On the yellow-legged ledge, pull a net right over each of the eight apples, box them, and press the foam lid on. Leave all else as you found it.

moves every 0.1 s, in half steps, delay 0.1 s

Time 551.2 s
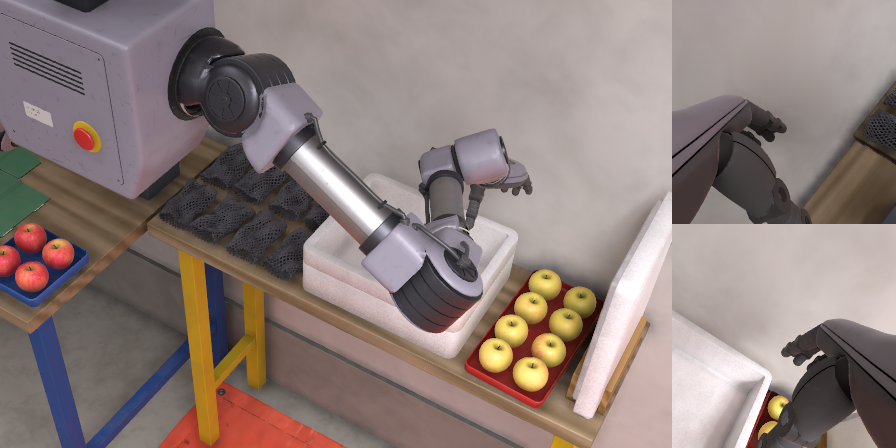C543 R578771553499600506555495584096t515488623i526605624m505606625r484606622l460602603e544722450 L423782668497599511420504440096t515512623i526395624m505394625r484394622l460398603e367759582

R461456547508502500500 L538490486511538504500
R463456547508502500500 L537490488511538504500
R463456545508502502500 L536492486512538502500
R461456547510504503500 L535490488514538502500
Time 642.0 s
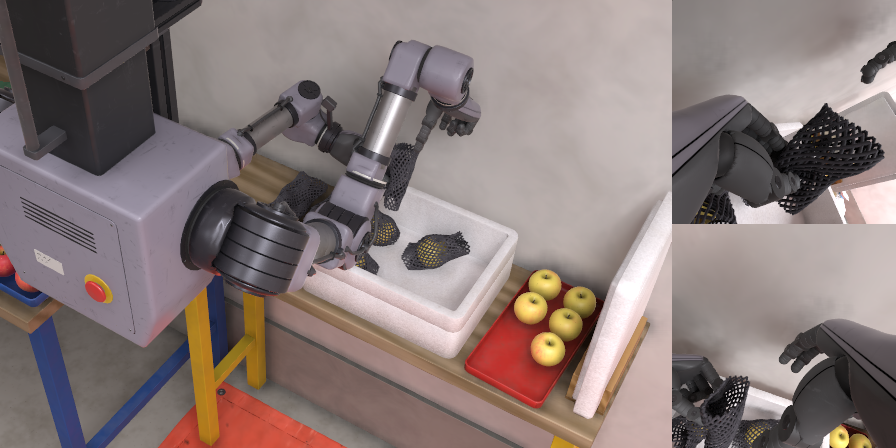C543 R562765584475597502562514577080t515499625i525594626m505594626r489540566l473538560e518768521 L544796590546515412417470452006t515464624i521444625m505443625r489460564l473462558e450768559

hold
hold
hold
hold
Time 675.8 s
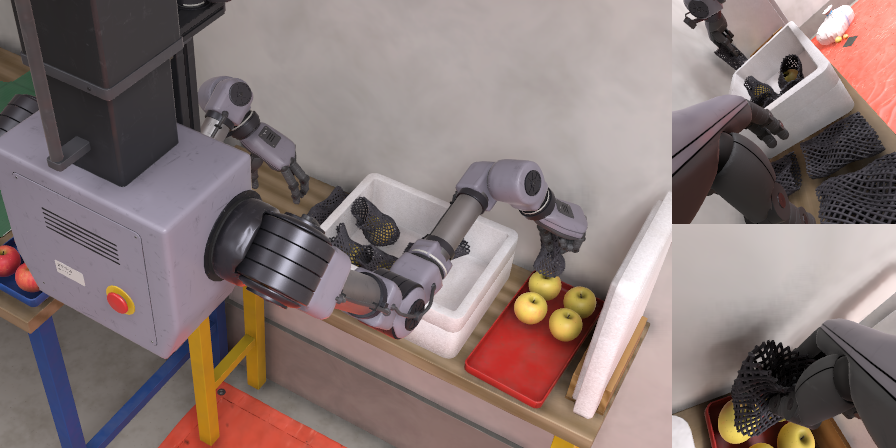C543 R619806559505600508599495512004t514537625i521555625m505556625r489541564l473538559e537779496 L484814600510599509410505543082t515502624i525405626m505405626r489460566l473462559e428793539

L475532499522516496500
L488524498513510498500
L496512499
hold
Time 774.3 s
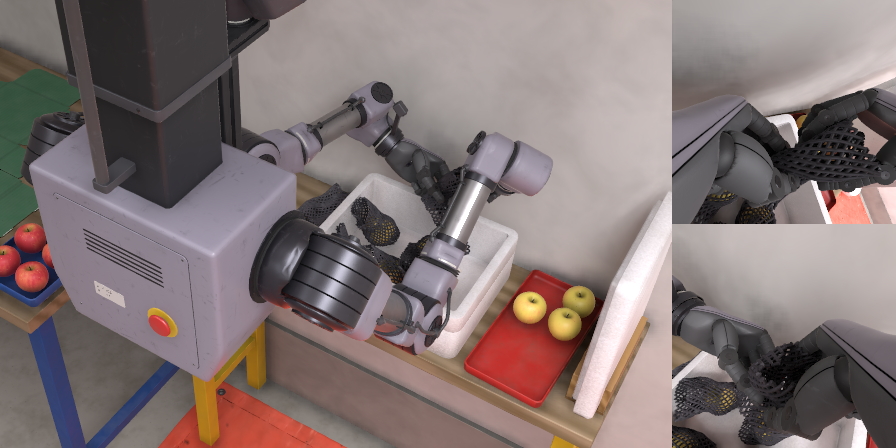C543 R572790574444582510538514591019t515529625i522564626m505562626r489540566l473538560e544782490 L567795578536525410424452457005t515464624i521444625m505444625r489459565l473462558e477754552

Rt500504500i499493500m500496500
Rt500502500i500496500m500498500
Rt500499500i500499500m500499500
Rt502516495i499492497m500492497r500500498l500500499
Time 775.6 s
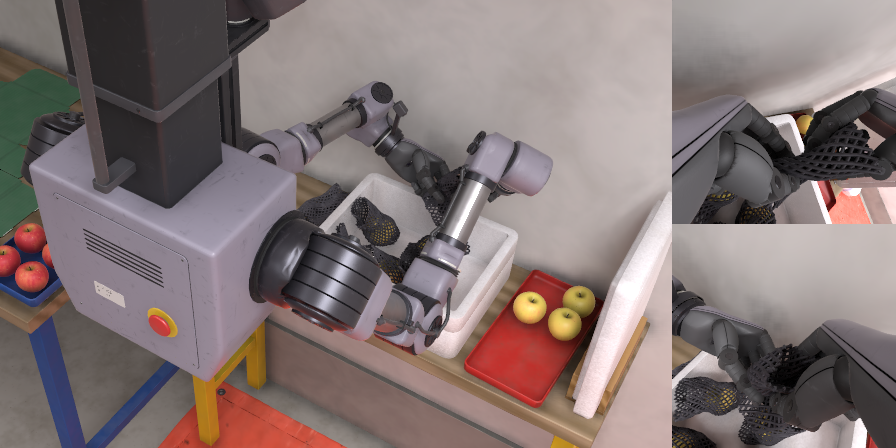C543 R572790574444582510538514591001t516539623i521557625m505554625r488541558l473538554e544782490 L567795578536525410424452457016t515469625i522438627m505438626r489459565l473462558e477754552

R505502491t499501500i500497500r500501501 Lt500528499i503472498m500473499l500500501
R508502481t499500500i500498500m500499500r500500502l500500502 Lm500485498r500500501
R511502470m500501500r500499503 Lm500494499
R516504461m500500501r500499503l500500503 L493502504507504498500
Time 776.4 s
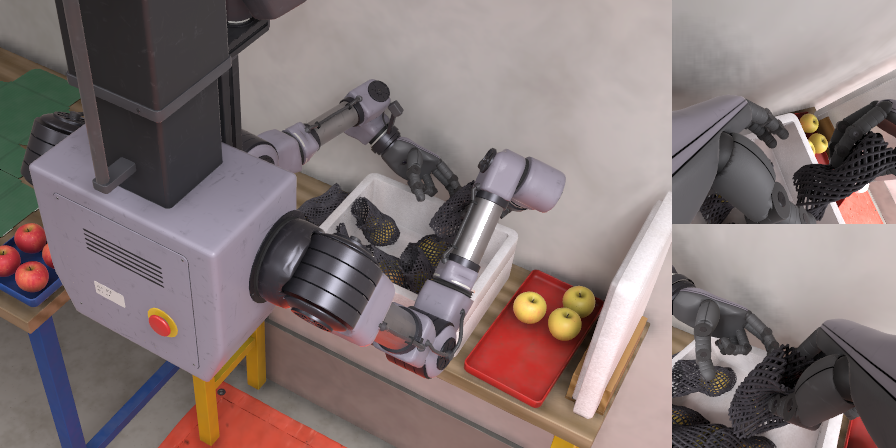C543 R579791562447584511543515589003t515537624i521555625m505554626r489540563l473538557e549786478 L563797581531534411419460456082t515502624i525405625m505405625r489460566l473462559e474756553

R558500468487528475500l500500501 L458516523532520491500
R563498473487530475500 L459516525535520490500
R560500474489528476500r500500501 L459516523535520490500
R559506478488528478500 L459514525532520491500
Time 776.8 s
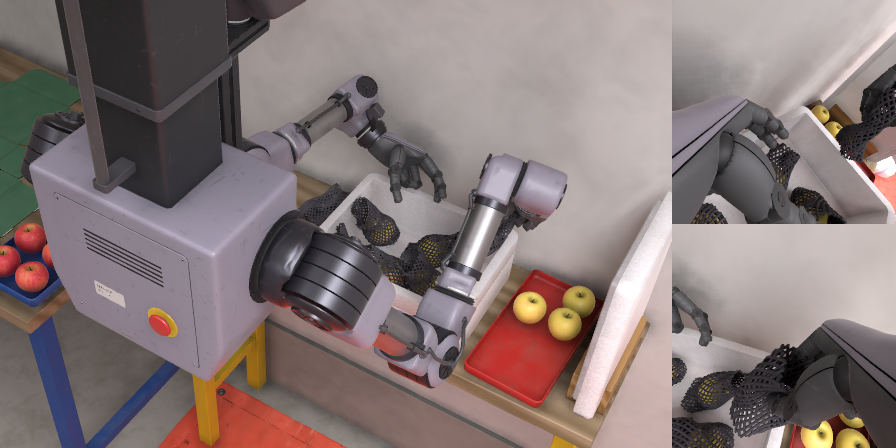C543 R591791555465593511562514577003t515537624i521555625m505554625r489540564l473538558e549786477 L554801586522553418411476461082t515502624i525405625m505405625r489460566l473462559e471760553

R556514480487528475500 L459512525532520491500
R551522482487530475500 L458508527532522491500
R547532483487528475500 L458508523531522493500
R541544483486528477500 L458508521530522492500
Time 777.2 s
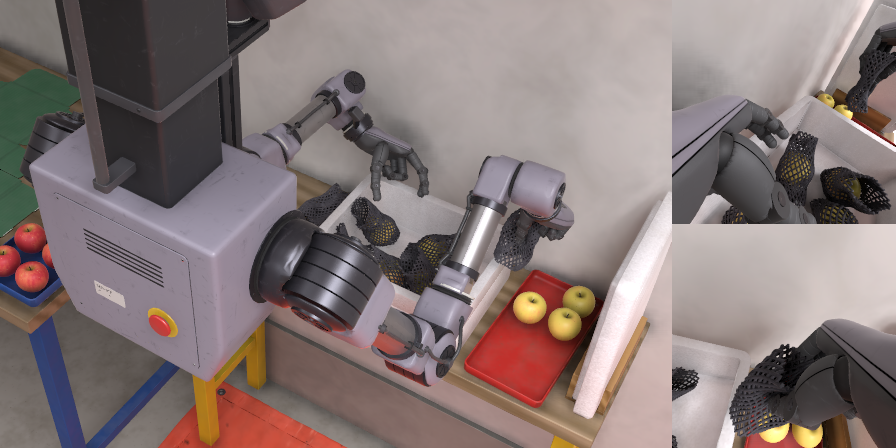C543 R602794551480598509576510564003t515537624i521555625m505554625r489540565l473538558e548786478 L546804591516567428406489469082t515502624i525405625m505405625r489460566l473462559e469762554

R536552486486528477500 L458506521530524492500
R522552490487524479500 L458502523530524492500
R512544495490516484500 L458502523530524492500
R504526499495508490500 L459502525530524492500
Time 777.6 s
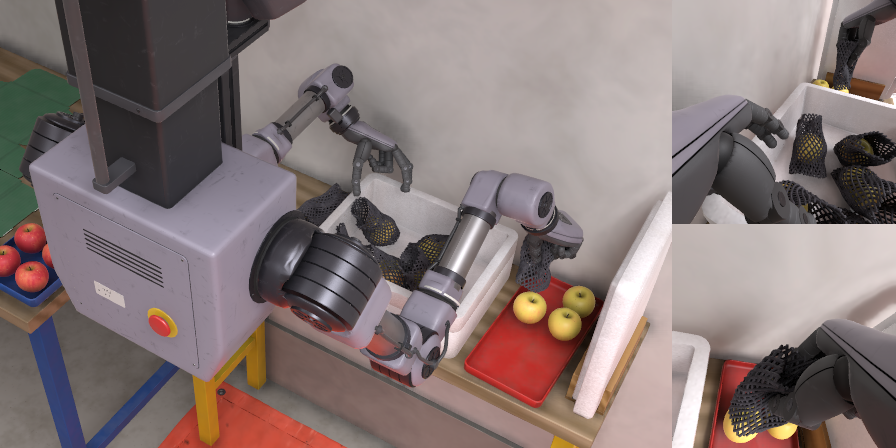C543 R610803547496600502588502548003t515537624i521555625m505554625r489540565l473538558e542788479 L537806596509581442401500484082t515502624i525405625m505405625r489460566l473462559e465765555

R502512499 L460502528531524493500
L462502528530524492500
R500500500 L462502530531524493500
L463502533531524495500
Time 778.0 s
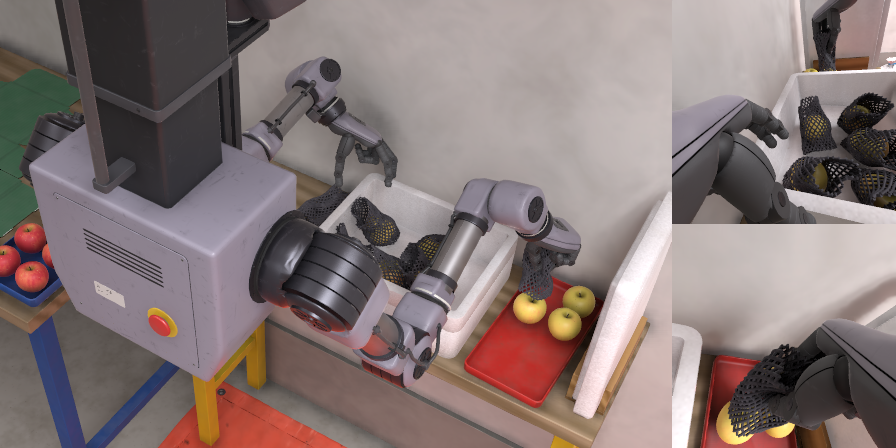C543 R611806547500600500589500545003t515537624i521555625m505554625r489540565l473538558e540789480 L528807603506592461400508504082t515502624i525405625m505405625r489460566l473462559e461767556

L465502533531524495500
L466502536529524494500
L464504537530524492500
L468506536530524492500
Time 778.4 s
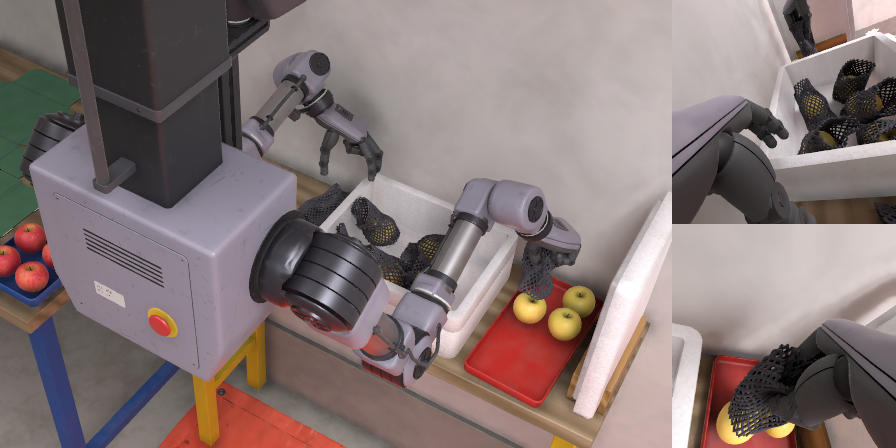C543 R611806547500600500589500545003t515537624i521555625m505554625r489540565l473538558e539789480 L520807611505598482403509523082t515502624i525405625m505405625r489460566l473462559e458768558

L471510535531524495500
L476514532531524495500
L479522527531524495500
L483534522529524494500
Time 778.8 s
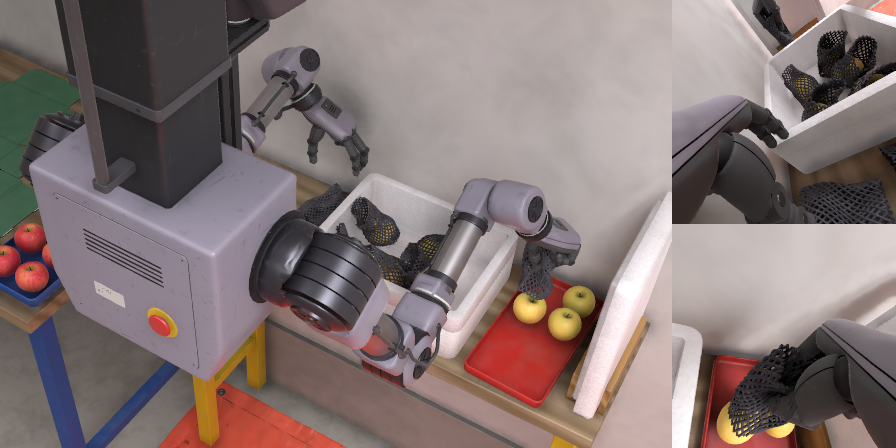C543 R611806547500600500589500545003t515537624i521555625m505554625r489540565l473538558e539789480 L515810619509600502409507541082t515502624i525405625m505405625r489460566l473462559e455769559

L487542517529522494500
L493542510525518495500
L497536503518514497500
L499520502511508499500
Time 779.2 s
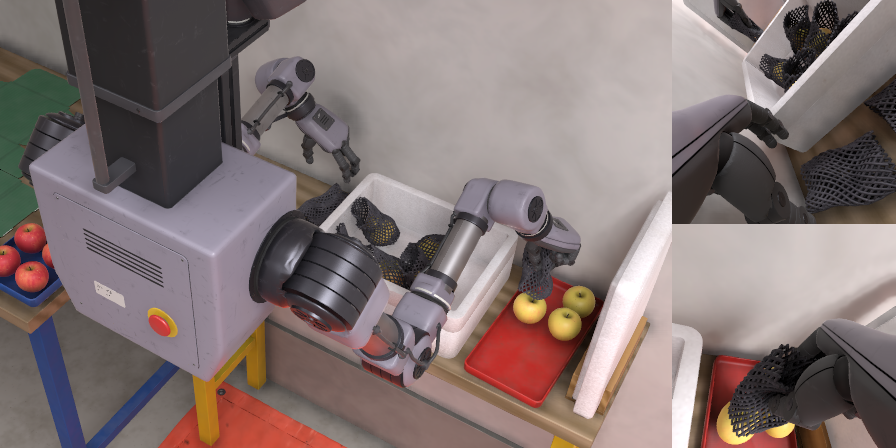C543 R611806547500600500589500545003t515537624i521555625m505554625r489540565l473538558e539789480 L513818623514597519416502555082t515502624i525405625m505405625r489460566l473462559e454771558

L500508500
hold
hold
R500512500
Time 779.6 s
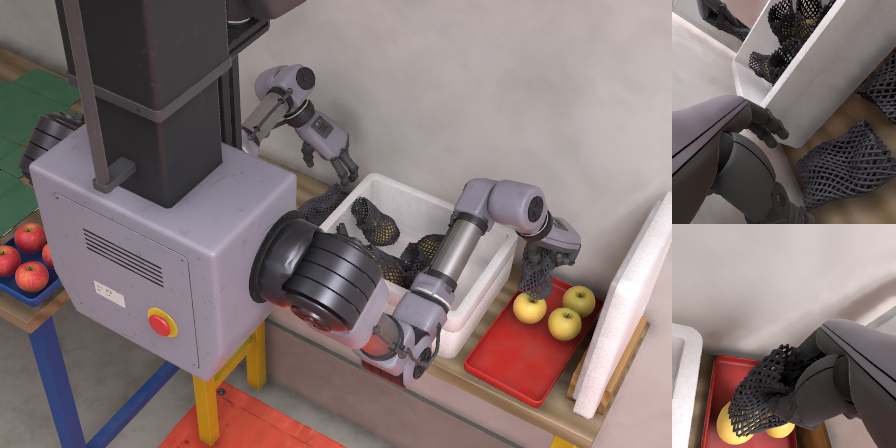C543 R611806547500600500589500545003t515537624i521555625m505554625r489540565l473538558e539789480 L513820623515597522418500557082t515502624i525405625m505405625r489460566l473462559e454772557

R501522502
R501534502
R502536501
R502538501
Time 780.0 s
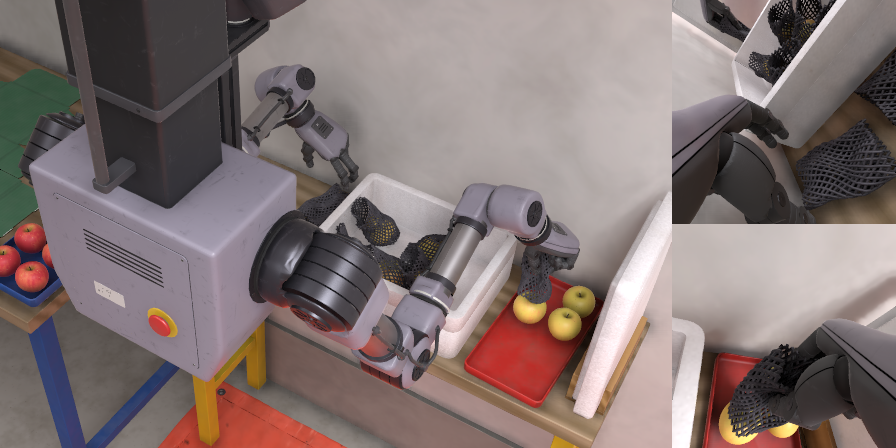C543 R611811547500600500589500545003t515537624i521555625m505554625r489540565l473538558e539790478 L513820623515597522417500556082t515502624i525405625m505405625r489460566l473462559e454772557

R500534500
R499532498
R498528493
R497528489
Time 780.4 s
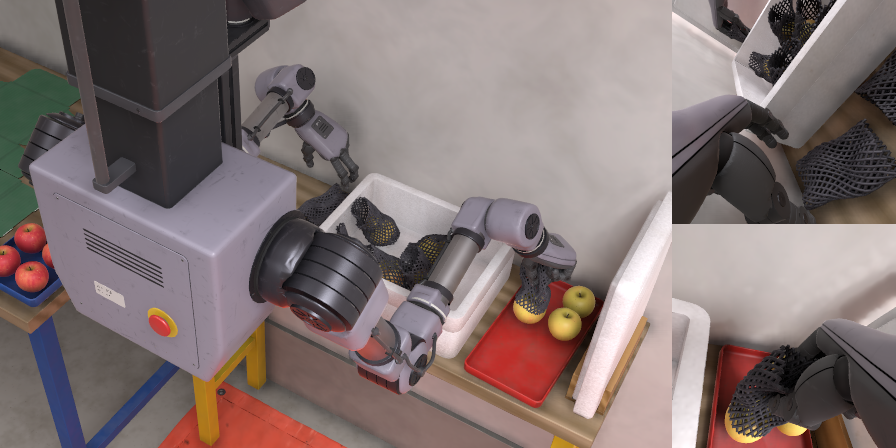C543 R611818547500600500589500545003t515537624i521555625m505554625r489540565l473538558e537791477 L513820623515597522417500556082t515502624i525405625m505405625r489460566l473462559e454772557

R497528489
R495526494
R496522501
R496516505
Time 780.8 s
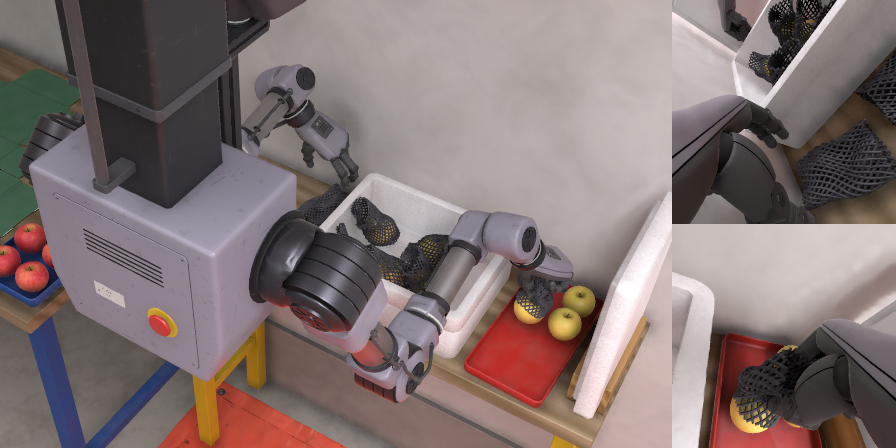C543 R610823545500600500589500545003t515537624i521555625m505554625r489540565l473538558e536792475 L513820623515597522417500556082t515502624i525405625m505405625r489460566l473462559e454772557

R496512505
hold
R498502501
hold
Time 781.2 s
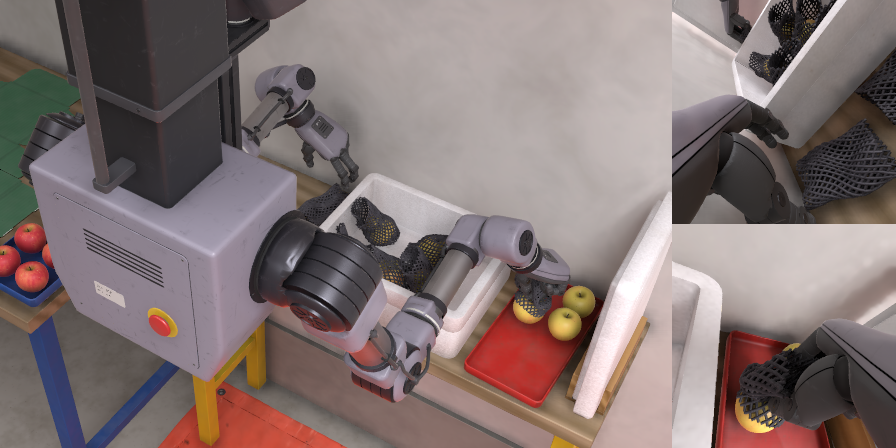C543 R610825546500600500589500545003t515537624i521555625m505554625r489540565l473538558e535792475 L513820623515597522417500556082t515502624i525405625m505405625r489460566l473462559e454772557

hold
R498500499
R496496499
R493496496
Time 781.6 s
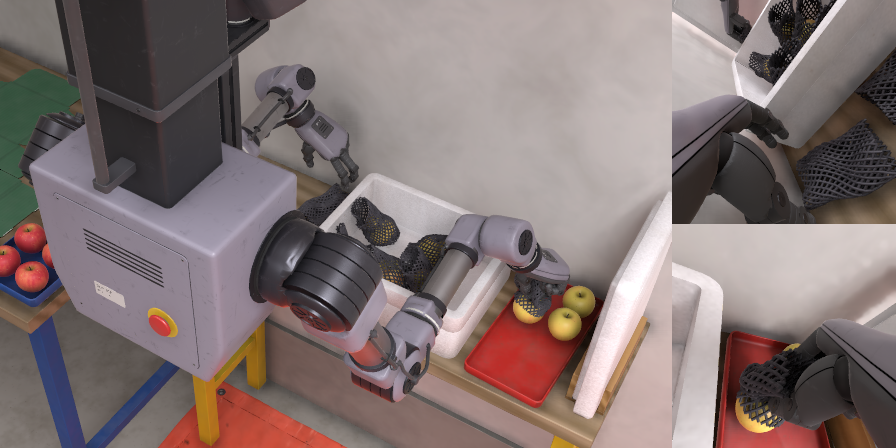C543 R610825546500600500589500545003t515537624i521555625m505554625r489540565l473538558e535792475 L513820623515597522417500556082t515502624i525405625m505405625r489460566l473462559e454772557

R489498495
R489502495
R493504496
R500504500
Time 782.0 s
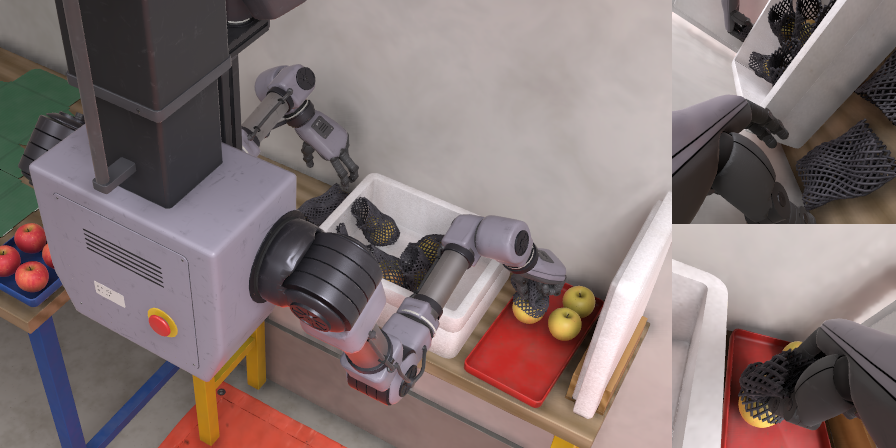C543 R608825545500600500589500545003t515537624i521555625m505554625r489540565l473538558e534793474 L513820623515597522417500556082t515502624i525405625m505405625r489460566l473462559e454772557

R505504504
R509502505
R509500505
hold
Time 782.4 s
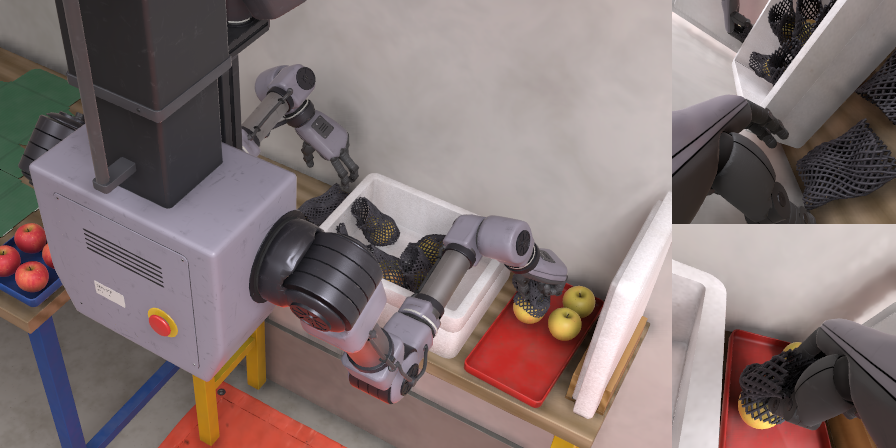C543 R609825546500600500589500545003t515537624i521555625m505554625r489540565l473538558e535793475 L513820623515597522417500556082t515502624i525405625m505405625r489460566l473462559e454772557

hold
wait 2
R502504501t500501500l500500501
R501506502t500496500i500505500m500505500
R503508503t500487501i501514501m500516501r500500501l500500501
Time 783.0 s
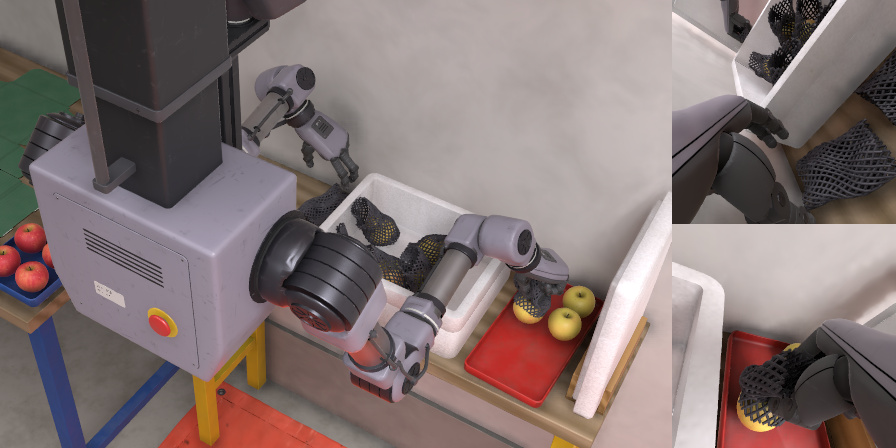C543 R610825546500600500589500545003t515537625i521555625m505554625r489540565l473538558e535792475 L513820623515597522417500556082t515502624i525405625m505405625r489460566l473462559e454772557

R503512505t500481500i502520500m500522500l500500501
R501516502t500484500i502517500m500519500
R500518500t500489499i501511499m500513499
R500520500t500493499i500504500m500508499
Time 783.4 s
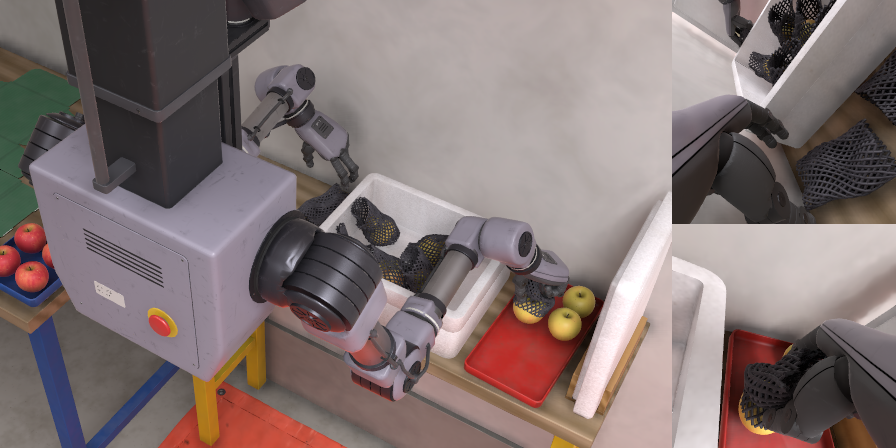C543 R610827547500600500589500545039t515520625i523574626m505574625r489540565l473538559e535792475 L513820623515597522417500556082t515502624i525405625m505405625r489460566l473462559e454772557

R500522500t500495499
R498522499i500499500m500502500
R499524498t501503500i500499500m500503501
R497528497t501509501i500497500m500499501r500500499l500500499
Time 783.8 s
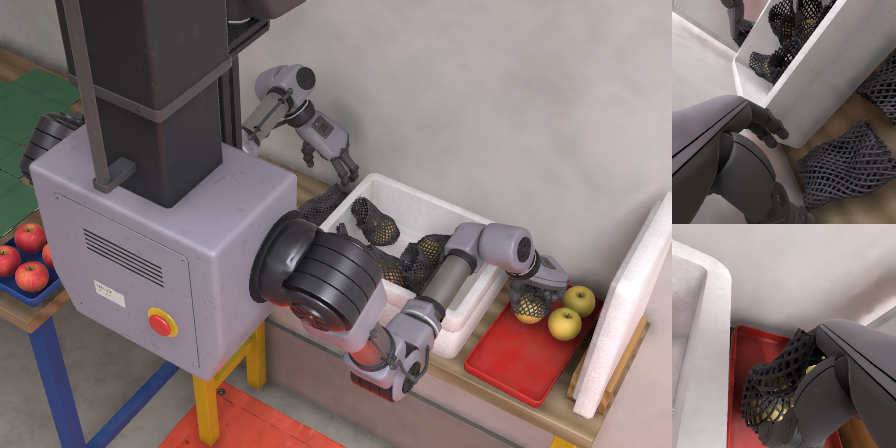C543 R610831547501600500589499545056t514510624i523580625m505582624r489540566l473538559e535793475 L513819623515597522417500556082t515502624i525405625m505405625r489460566l473462559e454772557

R497530495t501510500r500500497l500500497 L498500499
R497530497m500497500
R499526496r500500497l500500498
R499524498t501512500l500501498
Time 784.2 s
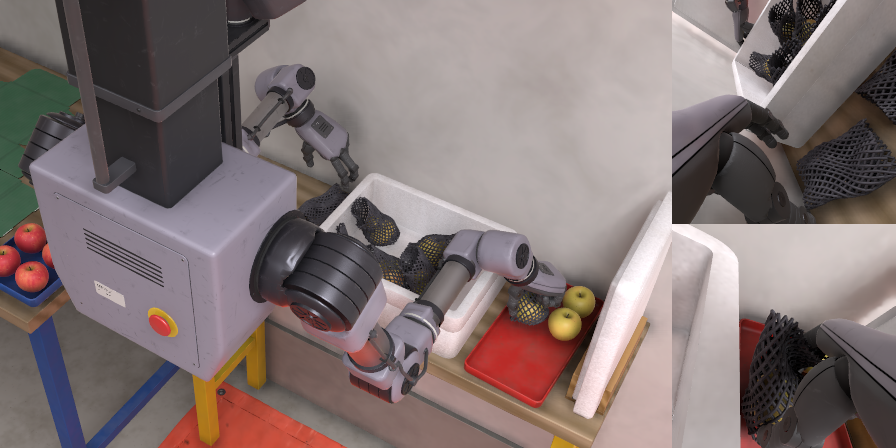C543 R610835547501600500589499545061t514508624i524584626m505584625r489540563l473538557e535793475 L513819623515597522417500556082t515502624i525405625m505405625r489460566l473462559e454772557

R499518498
Rr500501499
hold
R500502500
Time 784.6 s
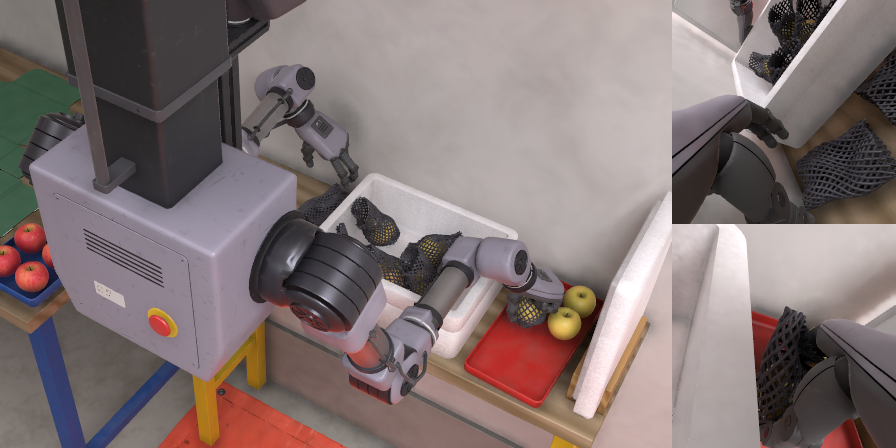C543 R610838547500600500589500545057t514511624i524583626m505583625r488541561l473539555e534793474 L513820623515597522417500556082t515502624i525405625m505405625r489460566l473462559e454772557

hold
hold
hold
hold
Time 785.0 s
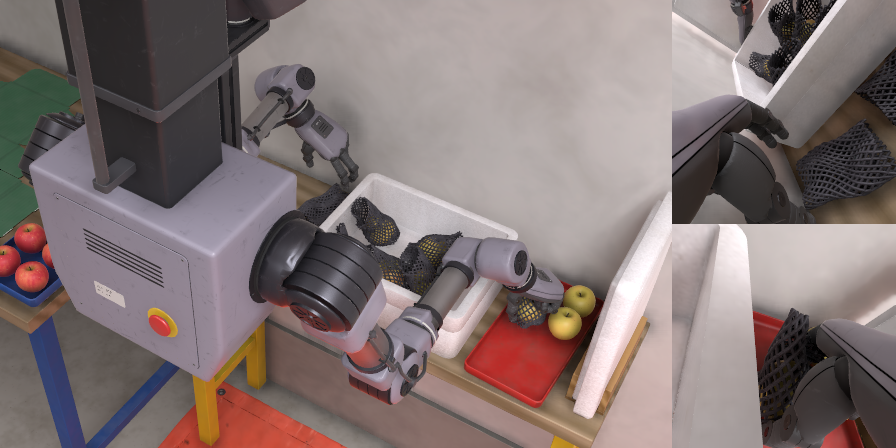C543 R610838547500600500589500545056t514512624i524583626m505582625r488541561l473539555e534793474 L513819623515597522417500556082t515502624i525405625m505405625r489460566l473462559e454772557

hold
hold
hold
hold
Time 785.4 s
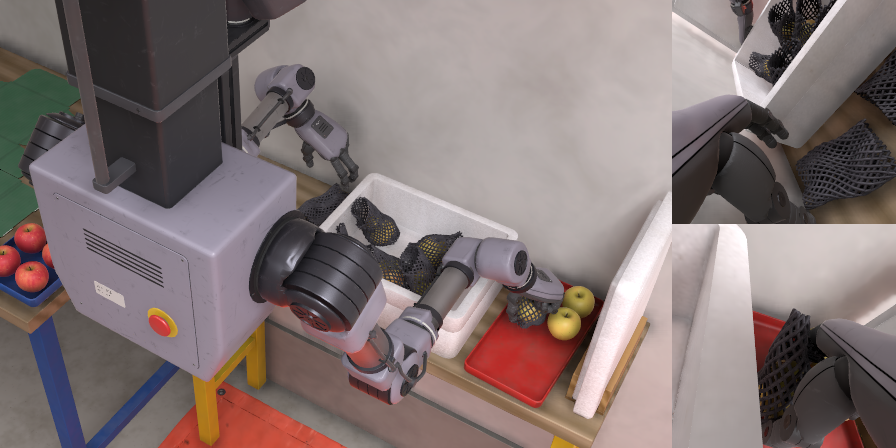C543 R610838547500600500589500545056t514512625i524583626m505582625r488541561l473539555e534793474 L512819623515597522417500556082t515502624i525405625m505405625r489460566l473462559e454772557

hold
R500498500t501507500i500494500
R500496500t501502500i500498500m500501500r500499502l500499502
R500486500t501496500i500503500m500505500r500499504l500499504
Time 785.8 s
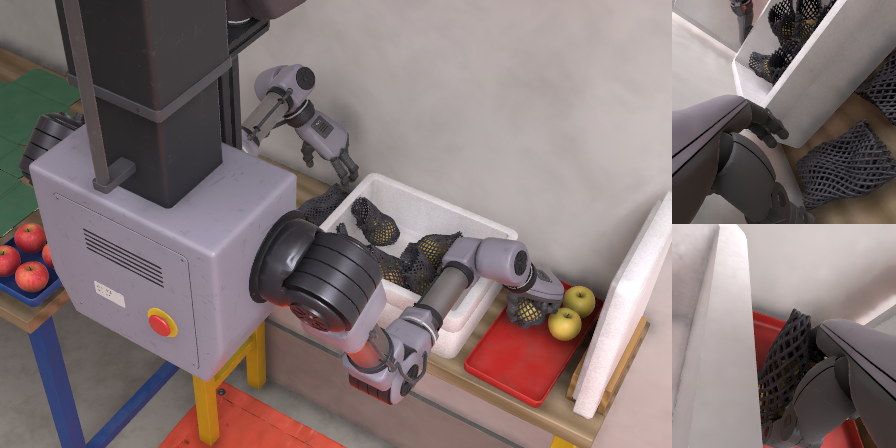C543 R610838547500600500589500545056t515512625i524583626m505582625r488541561l473539555e534793474 L512819623515597522417500556082t515502624i525405625m505405625r489460566l473462559e454772557

R500478500t500494500i500505500m500506500r500499505l500499504
R500468500t500494500i500505500
R500464500t500496500
R500468500
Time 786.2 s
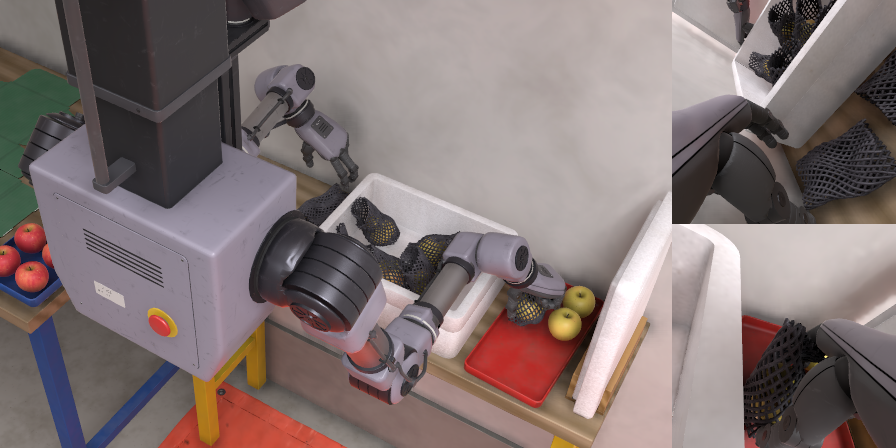C543 R610833547500600500589500545068t515505625i524588626m505588625r489540566l473538559e535793474 L512820623515597522417500556082t515502624i525405625m505405625r489460566l473462559e454772557

R500474500t500500499i500500499
R500486500t500503500i500500499m500498500
Rt500505500i500499500m500497500r500500497l500500498
Rt500500501m500501500r500499500l500500501
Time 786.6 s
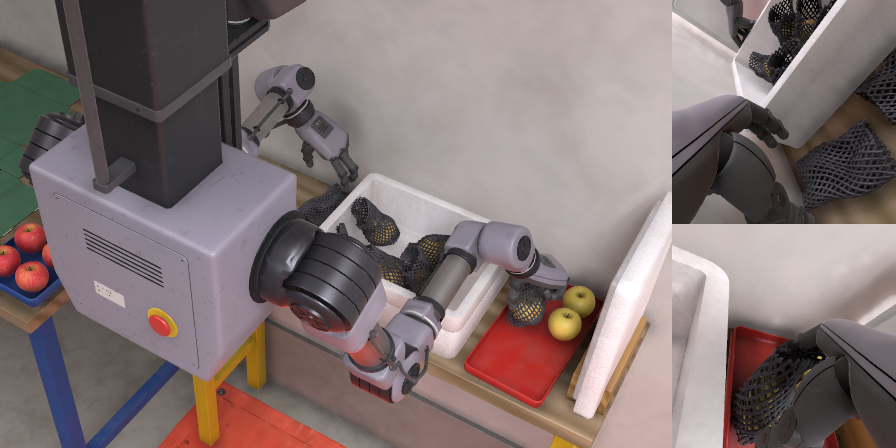C543 R610829547500600500589500545067t515506624i524589625m505587625r489540566l473538559e535793475 L512819623515597522417500556082t515502624i525405625m505405625r489460566l473462559e454772557

R500500500t500498500m500502500r500500501l500500501
Rm500502500l500500501
Rt500500499i500499500m500498500
R499502502t500504500i500495500m500494500
R497504503t500508500i499492500m500491500
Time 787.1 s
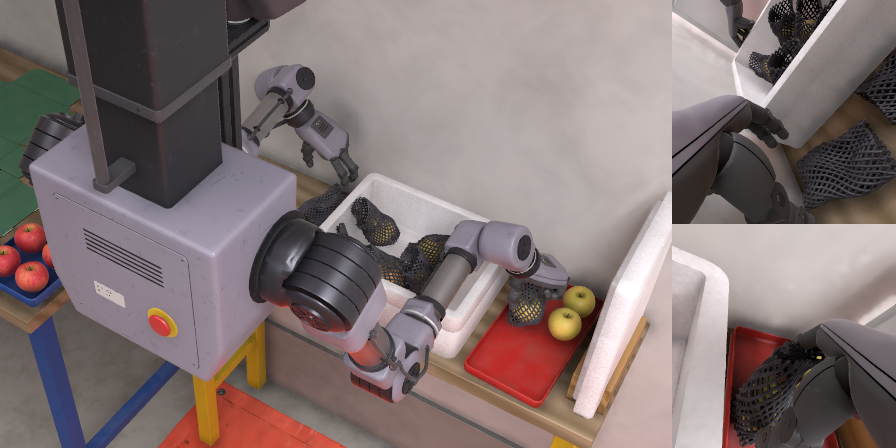C543 R610829547500600500589500545065t515506624i524586626m505586625r489540566l473538560e535792475 L512820623515597522417500556082t515502624i525405625m505405625r489460566l473462559e454772557

R496506505t500510500i499490500m500489500
R496508505t500510500i500495500m500495500
R499512504t500504500i500495500m500495500
R498518501t501501500i500499500m500499500
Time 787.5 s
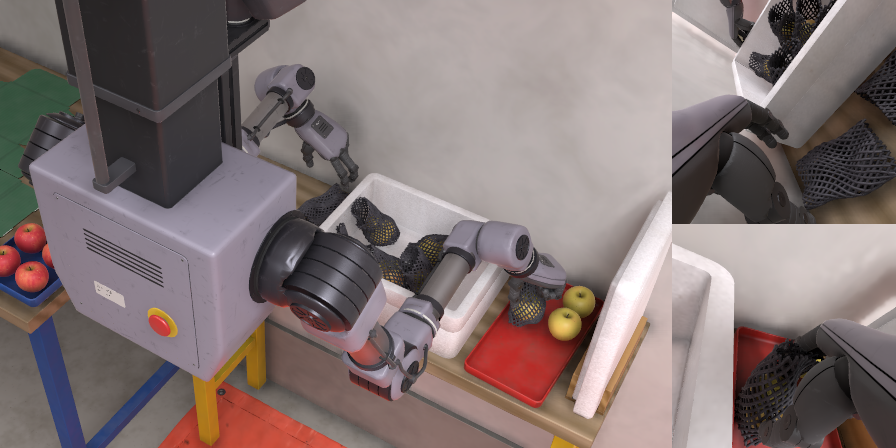C543 R610830548501600500589500545052t514512624i523579626m505579626r489540566l473538560e535792476 L513819623515597522417500556082t515502624i525405625m505405625r489460566l473462559e454772557

R498522499t501506499i500496499m500496499r500500498l500500498
R494528498t501508499m500495499r500500497
R495530496r500500497l500500497
R493534496t501510500r500500497
